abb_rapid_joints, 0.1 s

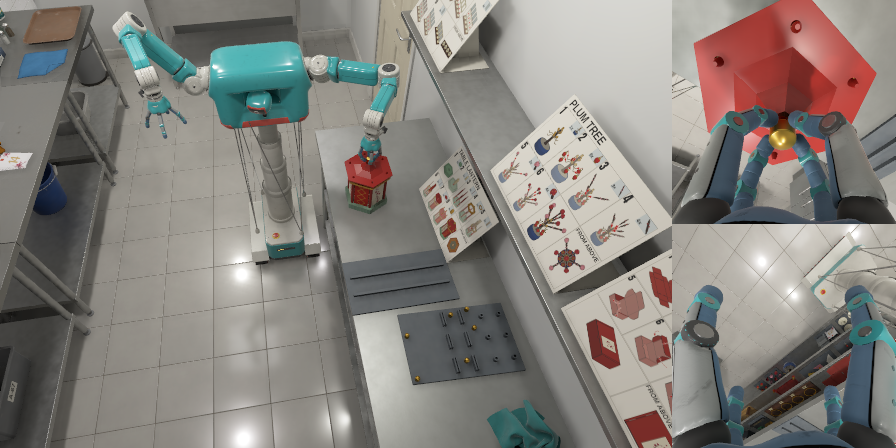R joints 12 144 0 118 -35 78 109, 293 -385 1283, 0 0 -100, 0 100 0, 126, tips 0 -73 123, 72 0 123, 0 72 123, -72 0 123. L joints 67 82 -60 98 -84 90 115, 455 426 1113, 2 -1 -100, 11 99 0, 21, tips 0 15 124, 17 0 123, 0 -20 123, -18 0 123. Torso joints 560. Base. Camera 1732 69 2451, -58 10 -81, 16 99 0
T_ROB_R: MoveAbsJ [11.7,144.4,-0.2,117.8,-35.4,78.1,109.2], vmax, fine, tool0;
T_ROB_R: g_MoveTo 126.1;
T_ROB_R: Set_thumb [0.0,-72.6,123.2];
T_ROB_R: Set_index [72.4,0.0,123.3];
T_ROB_R: Set_middle [0.0,72.4,123.3];
T_ROB_R: Set_ring [-72.4,0.0,123.3];
T_ROB_L: MoveAbsJ [66.5,81.5,-60.2,97.8,-84.4,89.6,114.9], vmax, fine, tool0;
T_ROB_L: g_MoveTo 21.2;
T_ROB_L: Set_thumb [0.0,15.0,123.6];
T_ROB_L: Set_index [16.5,0.0,123.3];
T_ROB_L: Set_middle [0.0,-19.6,123.5];
T_ROB_L: Set_ring [-17.8,0.0,123.4];
Set_torso [559.8];
Set_base [0.0,0.0,0.0];

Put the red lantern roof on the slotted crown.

T_ROB_R: MoveAbsJ [11.9,144.3,-0.4,117.8,-35.5,78.1,109.2], vmax, fine, tool0;
T_ROB_L: MoveAbsJ [68.1,81.9,-59.5,97.3,-83.4,91.6,115.2], vmax, fine, tool0;
T_ROB_L: g_MoveTo 27.4;
T_ROB_L: Set_thumb [0.0,20.9,122.6];
T_ROB_L: Set_index [22.0,0.0,122.2];
T_ROB_L: Set_middle [0.0,-24.6,122.4];
T_ROB_L: Set_ring [-22.8,0.0,122.4];
